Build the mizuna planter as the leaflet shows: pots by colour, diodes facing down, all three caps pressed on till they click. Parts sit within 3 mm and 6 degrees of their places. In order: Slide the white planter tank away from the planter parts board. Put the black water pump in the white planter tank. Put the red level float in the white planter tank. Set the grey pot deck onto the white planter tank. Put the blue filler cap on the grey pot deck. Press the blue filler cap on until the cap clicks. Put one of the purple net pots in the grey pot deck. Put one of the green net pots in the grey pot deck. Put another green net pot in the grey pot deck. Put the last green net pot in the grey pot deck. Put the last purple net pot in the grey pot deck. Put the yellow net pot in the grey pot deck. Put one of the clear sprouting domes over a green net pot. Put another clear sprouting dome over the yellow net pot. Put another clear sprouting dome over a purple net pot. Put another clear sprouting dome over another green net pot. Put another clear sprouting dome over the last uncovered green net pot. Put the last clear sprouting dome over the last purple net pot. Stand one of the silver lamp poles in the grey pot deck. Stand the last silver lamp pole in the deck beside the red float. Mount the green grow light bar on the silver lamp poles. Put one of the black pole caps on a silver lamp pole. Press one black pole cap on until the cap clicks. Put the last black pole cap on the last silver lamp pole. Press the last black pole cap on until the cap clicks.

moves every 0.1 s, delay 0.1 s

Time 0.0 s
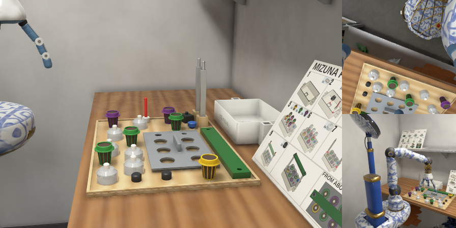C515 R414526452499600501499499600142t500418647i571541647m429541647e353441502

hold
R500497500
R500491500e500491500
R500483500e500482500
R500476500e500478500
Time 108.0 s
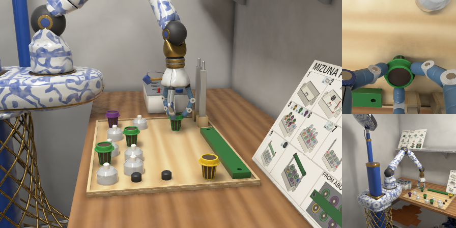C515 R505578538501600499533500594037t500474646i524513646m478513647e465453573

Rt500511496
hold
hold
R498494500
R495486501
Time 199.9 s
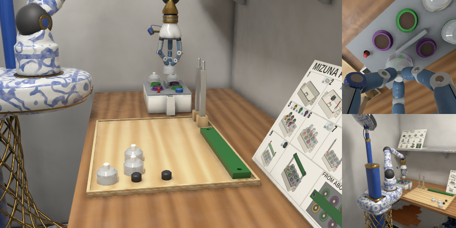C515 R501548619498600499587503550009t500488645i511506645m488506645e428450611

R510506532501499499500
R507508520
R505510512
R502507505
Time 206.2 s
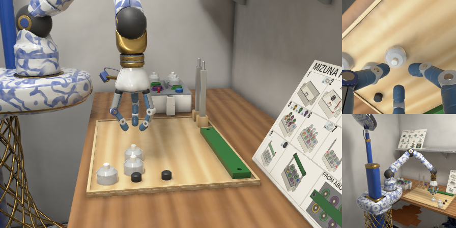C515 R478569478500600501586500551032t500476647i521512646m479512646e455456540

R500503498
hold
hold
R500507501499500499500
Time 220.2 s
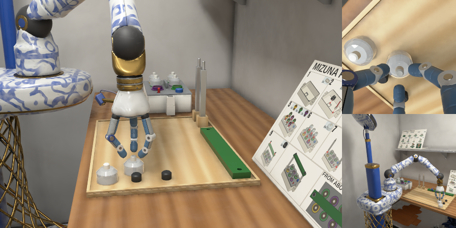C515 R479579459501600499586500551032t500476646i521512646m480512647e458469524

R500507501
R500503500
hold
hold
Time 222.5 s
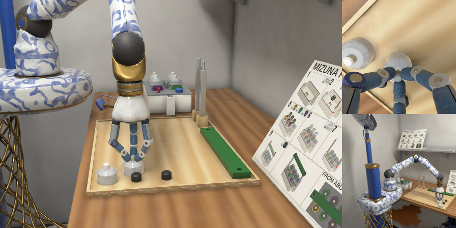C515 R479581459501600499586500551010t500486646i510506645m489507646e458471523

R501485505
R503481516e500485517
R505480529e501480526
R508480541i495497497e499476533
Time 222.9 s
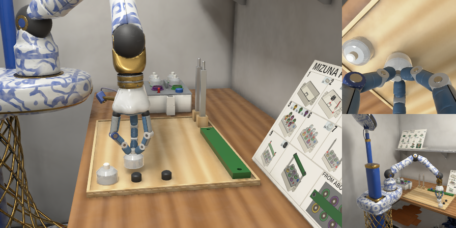C515 R479576462501600499586499551010t500486646i510505645m489507646e458467527

R509481549t500506498i493496497m507494496e497475538
R509483552t500507497i492495496m508493495e496477539
R510484553m509493495e494479539
R511486554e492481538
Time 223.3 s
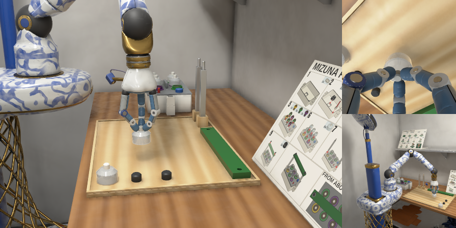C515 R482569479502600498586499551009t500486646i510505645m489507646e456456542

R510487554e490483537
R510487554e489485536
R511487554e488487535
R510488554e487489533
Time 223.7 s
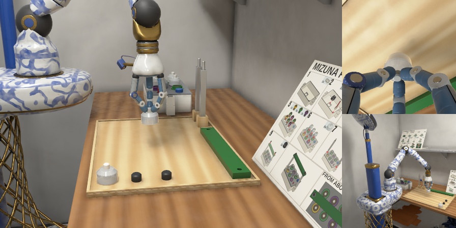C515 R487563501501600498586500551009t500486646i509505645m489506646e452448559

R510489554502500501500e486491531
R510490554e485492529
R510490554e485493529
R510490554e485494528
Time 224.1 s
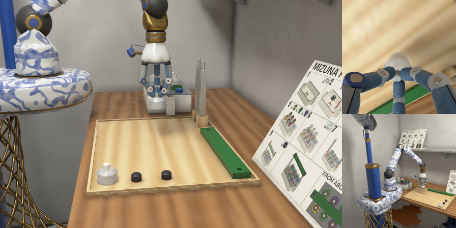C515 R492557527501600499586500550009t500486646i509505645m489506646e446444573

R510490554e485496526
R510491554e486498525
R510492554e487500524
R511493554i493495495m508493495e489502522
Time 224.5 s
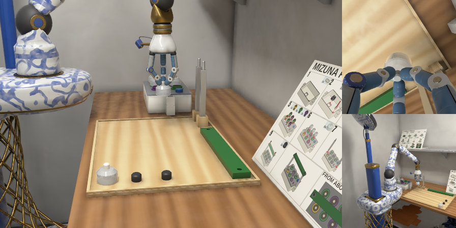C515 R496553551500600499586500550009t500486646i509505645m489506646e439442585

R511493554e490503522
R510493554e491504521
R510494555e492506521
R510495555e494509521
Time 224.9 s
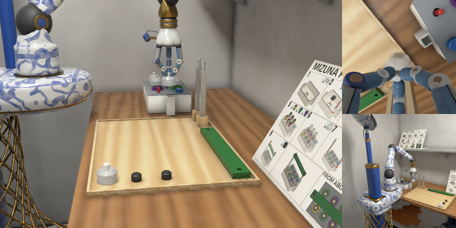C515 R500550574500600499586500550009t500486646i509505645m489506646e434443595

R510496554e496510520
R510498554502500500500e498512520
R510501553
R509504545
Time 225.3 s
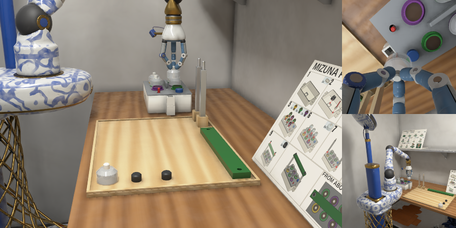C515 R505548597500600499586500550009t500486646i509505645m489506646e433448604

R507506535
R504508523
R503509514
R501506506
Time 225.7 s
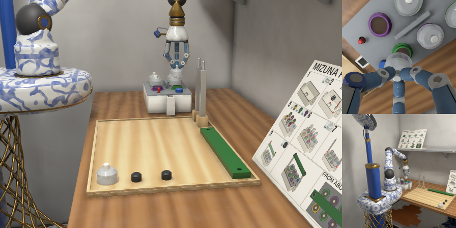C515 R508551613500600500586500550009t500486646i509505645m489506646e434453610

R500502501
hold
hold
R501507501498499500500
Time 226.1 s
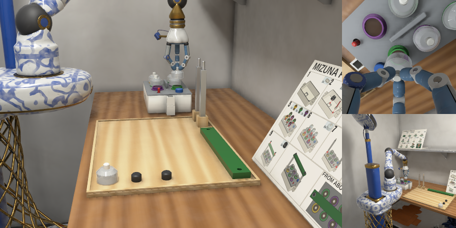C515 R508552615500600500586500550009t500486646i509505645m489506646e434454610

R501514502496499501500
R500518502496500501500
R500518501497501500500
R500515500498500500500t499508496i494495496m507492495
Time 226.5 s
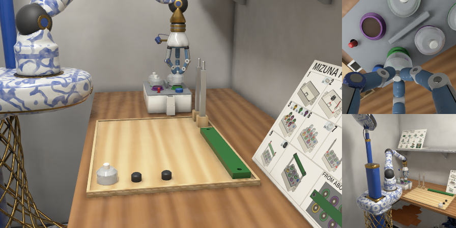C515 R508557615499600496586503551009t500486646i509505645m489506646e436458613

R500511500
R500509500e501507505
R500506500t499506497i496496497m506494496e500505504
R500503500i498497498m505495497
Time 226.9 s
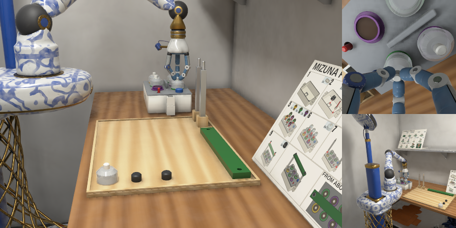C515 R508563615499600494586504551009t500486646i509505645m489506646e437461615

Ri497497498
Rt499507497i496496497m506494496
Rt499508497i494495497m507493496
Rt499506497i495496497m505495497
R500501499t500502499i498499499m502498499
R500500499t500499500i501500500m499500500
Rt500499500i502501500m499501500
R500499500t500498500i502501500m498501500
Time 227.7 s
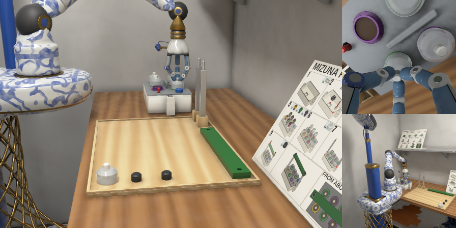C515 R508563615499600494586504551011t500484646i510505645m488506646e437462615

R500498500t500497500i502501500m498501500
R500497500t500494500i506504500m493503500
R500496499t500493500i508505501m492504500
R500496500t500495500i508505501
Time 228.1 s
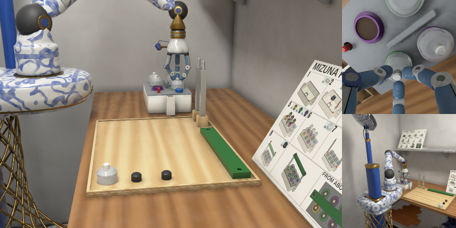C515 R508562615499600494586504551020t500480646i514507645m485508646e437461615

hold
R500499500i503502501m498502501
hold
hold
R499492497i500501500
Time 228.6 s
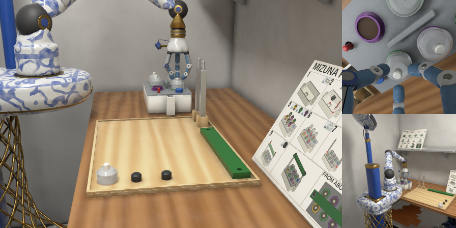C515 R508562615499600494586504551032t500476646i521511646m479512647e437461615

R498485491
R494484478
R491488465
R489491454
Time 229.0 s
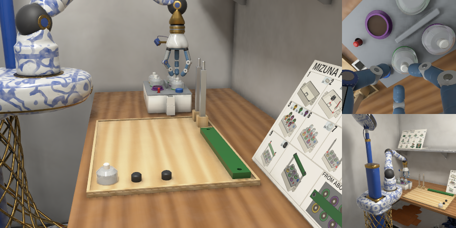C515 R507557611499600495586503551032t500476646i521512647m479512647e435457612

R487494449e497482482
R486496448e498484482
R486497447e500485480
R487498447500500500500e502487478
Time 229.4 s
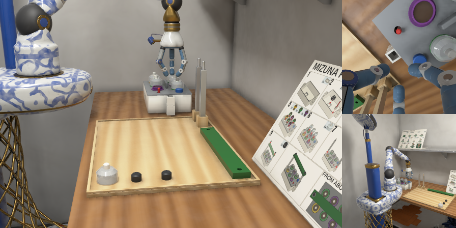C515 R502554590500600495586503551032t500476646i521512646m479512647e434448604

R487499447e504489477
R486500447e505490477
R486500447e506492476
R486501447500500500500e507494476
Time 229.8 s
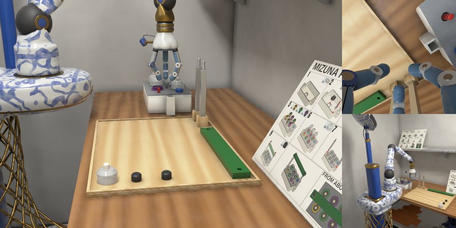C515 R496554567500600496586502551032t500476646i521512646m479512647e435443594

R487501447
R487502447
R486502447500501500500
R486502448
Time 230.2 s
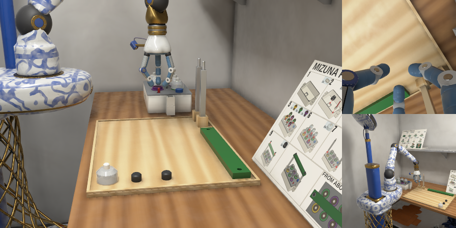C515 R490554545500600496586502551032t500476646i521512646m479512647e438440583

R487502447500500500500e512502474
R487503447e513505474
R486504447500500500500e513506471
R486504448
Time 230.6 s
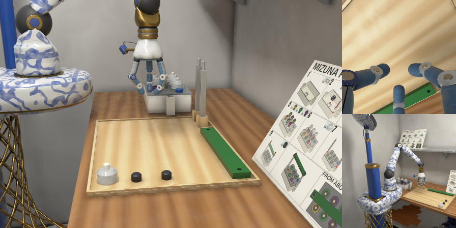C515 R484555522500600498586501551032t500476646i521512646m479512647e443441570

R486504448500500500500
R486505447
R487505447500500500500
R487506448e510514466
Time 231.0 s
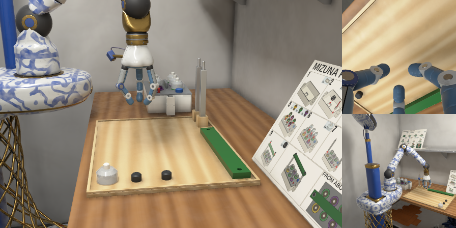C515 R479557500500600499586501551032t500476646i521512646m479512647e447444556

R487506448e509516466
R486507448e507517464
R486508448500500499500e504518462
R487509448e503521461
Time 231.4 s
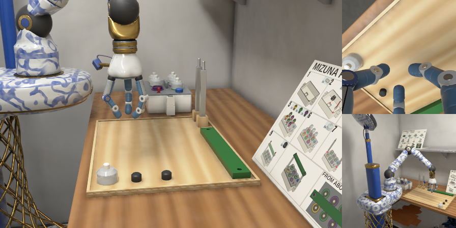C515 R473560477500600499586501551032t500476646i521512646m479512647e451451540

R487511450
R488513454
R490514460
R493515472500500500500
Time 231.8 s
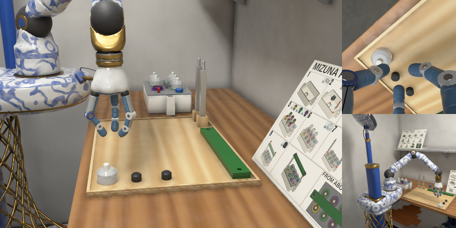C515 R467565456500600500586500551032t500476646i521512646m479512647e452460524

R496514483
R498508493
R500502498
hold
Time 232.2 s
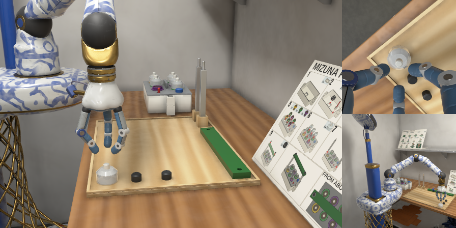C515 R465571447500600501586499551032t500476646i521512646m479512647e451467516

hold
R500508501499500500500
R499516502498500499500
R499519501
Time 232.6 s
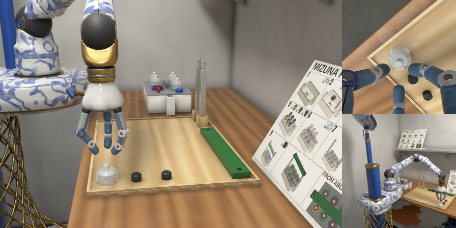C515 R465572447500600500586500551032t500476646i521512646m479512647e451467516

R499518501
R500515500
R500511500e504508499
hold
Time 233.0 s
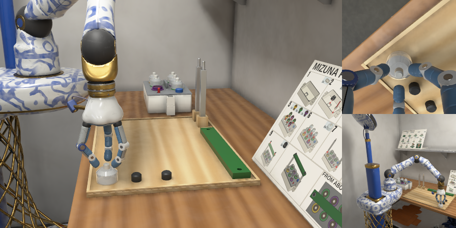C515 R465580448501600499586500551032t500476646i521512646m479512647e452470514

hold
R500500500
hold
Rt500502501i498499500m503498500
Rt500504501i496497500m505497500
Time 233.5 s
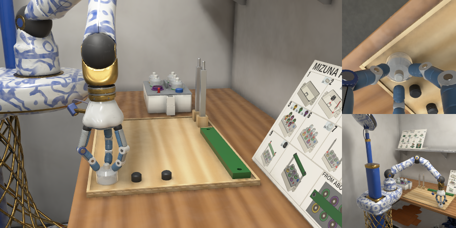C515 R465581448501600499586500551032t500476646i521512646m479512647e453471514

Rt500504500
Rt500506500i496497500m505497500
Rt500506500i496498500m505497500
Rt500505500i496498500m505497500
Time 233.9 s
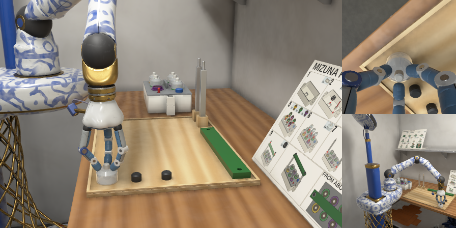C515 R465581448501600499586500551023t500480647i517510647m483509647e453471514

Rt500505500i499500500m501499500
Rt500501499i498499499m503499498
Rt500504498i494497497m507496496
Rt500506497i492495496m509495495
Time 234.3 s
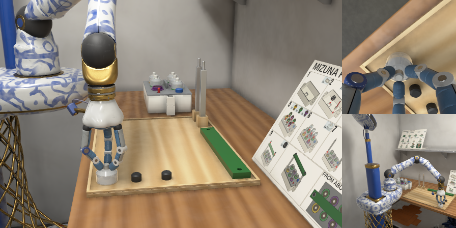C515 R465581448501600499586500551017t500485647i515509647m486508647e453471514

hold
Ri494497497
Rm506495497
Rt500505498
hold
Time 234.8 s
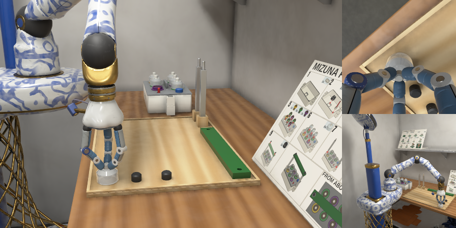C515 R465581448501600499586500551010t500487646i511507645m489507645e453471514

R500499501i495497498
R500492502m507495496
R500485504
R502481515t500506497i495497497m507494496
R504481528
